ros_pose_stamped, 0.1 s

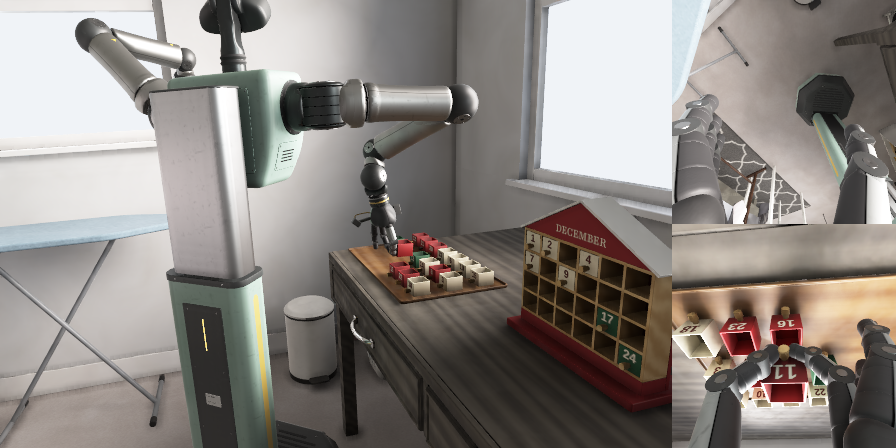R 331 -310 876, 12 -17 -98, 78 63 -1, 7, tips 0 -13 145, 23 80 144, 0 11 146, -23 86 142. L 359 432 1196, 0 0 -100, 0 -100 0, 126, tips 0 76 145, 23 -74 147, 0 -74 147, -23 -74 147. Base. Camera -964 -727 1303, 88 41 -24, 41 -91 -5
right_pose: {position: {x: 0.3311, y: -0.3097, z: 0.8762}, orientation: {x: 0.428, y: 0.898, z: -0.051, w: 0.091}}
right_gripper: {position: 0.0065}
right_thumb: {thumb_x: 0.0000, thumb_y: -0.0131, thumb_z: 0.1447}
right_index: {index_x: 0.0230, index_y: 0.0804, index_z: 0.1439}
right_middle: {middle_x: 0.0000, middle_y: 0.0112, middle_z: 0.1463}
right_ring: {ring_x: -0.0230, ring_y: 0.0861, ring_z: 0.1418}
left_pose: {position: {x: 0.3595, y: 0.4318, z: 1.1958}, orientation: {x: 1.000, y: 0.000, z: -0.001, w: 0.002}}
left_gripper: {position: 0.1261}
left_thumb: {thumb_x: 0.0000, thumb_y: 0.0757, thumb_z: 0.1449}
left_index: {index_x: 0.0230, index_y: -0.0740, index_z: 0.1466}
left_middle: {middle_x: 0.0000, middle_y: -0.0740, middle_z: 0.1466}
left_ring: {ring_x: -0.0230, ring_y: -0.0740, ring_z: 0.1466}
base: {forward: 0.0000, left: 0.0000, turn_left: 0.000}

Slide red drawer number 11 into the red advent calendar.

right_pose: {position: {x: 0.2939, y: -0.3464, z: 0.8766}, orientation: {x: 0.424, y: 0.900, z: -0.056, w: 0.091}}
right_gripper: {position: 0.0000}
right_thumb: {thumb_x: 0.0000, thumb_y: -0.0021, thumb_z: 0.1407}
right_index: {index_x: 0.0230, index_y: 0.0773, index_z: 0.1456}
right_middle: {middle_x: 0.0000, middle_y: -0.0048, middle_z: 0.1393}
right_ring: {ring_x: -0.0230, ring_y: 0.0867, ring_z: 0.1415}
left_pose: {position: {x: 0.3593, y: 0.4305, z: 1.1966}, orientation: {x: 1.000, y: 0.000, z: -0.001, w: 0.001}}
base: {forward: 0.0000, left: 0.0001, turn_left: 0.000}
